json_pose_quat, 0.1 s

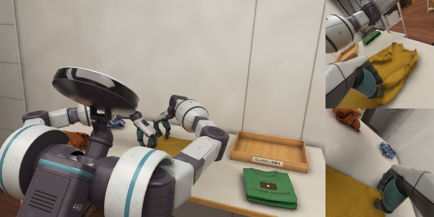R 975 132 827, 17 -4 -98, 25 97 0, 33, tips 21 31 153, 30 84 155, 6 85 155. L 740 120 829, 0 0 -100, 1 100 0, 0, tips 20 -45 154, 27 -64 155, 6 -62 155. Base. Camera -501 -500 1487, 88 38 -30, 40 -91 3
{"right": {"position": [0.975, 0.132, 0.827], "rotation": [0.086, 0.127, 0.988, -0.012], "gripper": 0.033, "thumb": [0.021, 0.031, 0.153], "index": [0.030, 0.084, 0.155], "middle": [0.006, 0.085, 0.155]}, "left": {"position": [0.740, 0.120, 0.829], "rotation": [0.002, 0.005, 1.000, 0.000], "gripper": 0.000, "thumb": [0.020, -0.045, 0.154], "index": [0.027, -0.064, 0.155], "middle": [0.006, -0.062, 0.155]}, "base": [0.000, 0.000, 0.000]}

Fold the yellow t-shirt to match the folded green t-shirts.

{"right": {"position": [0.976, 0.132, 0.824], "thumb": [0.022, 0.031, 0.153], "middle": [0.006, 0.084, 0.155]}, "left": {"thumb": [0.023, -0.068, 0.146], "index": [0.028, -0.048, 0.149], "middle": [0.006, -0.055, 0.151]}}
